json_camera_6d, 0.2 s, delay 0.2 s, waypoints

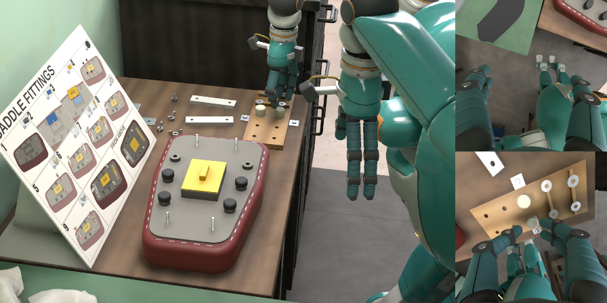R 116 -122 1698, -2 83 56, 47 -49 73, 28, tips 0 -23 145, 12 21 147, -12 22 147. L 179 11 1102, -1 83 56, -6 -56 83, 126, tips 0 75 145, 12 -74 147, -12 -74 147. Base. Camera 912, 1 -83 -56
{"right": {"position": [0.116, -0.122, 1.698], "rotation": [-0.881, -0.277, 0.385, 0.474, -0.487, 0.734], "gripper": 0.028, "thumb": [0.000, -0.023, 0.145], "index": [0.012, 0.021, 0.147], "middle": [-0.012, 0.022, 0.147]}, "left": {"position": [0.179, 0.011, 1.102], "rotation": [-0.998, 0.025, -0.061, -0.065, -0.560, 0.826], "gripper": 0.126, "thumb": [0.000, 0.075, 0.145], "index": [0.012, -0.074, 0.147], "middle": [-0.012, -0.074, 0.147]}, "base": [0.000, 0.000, 0.000]}

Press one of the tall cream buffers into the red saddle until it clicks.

{"right": {"position": [0.118, -0.120, 1.702], "rotation": [-0.880, -0.277, 0.386, 0.475, -0.490, 0.731], "gripper": 0.028, "thumb": [0.000, -0.023, 0.145], "index": [0.012, 0.021, 0.146], "middle": [-0.012, 0.021, 0.146]}, "left": {"position": [0.178, 0.011, 1.102], "rotation": [-0.998, 0.026, -0.060, -0.065, -0.558, 0.827], "gripper": 0.126, "thumb": [0.000, 0.075, 0.145], "index": [0.012, -0.074, 0.147], "middle": [-0.012, -0.074, 0.147]}, "base": [0.000, 0.000, 0.000]}
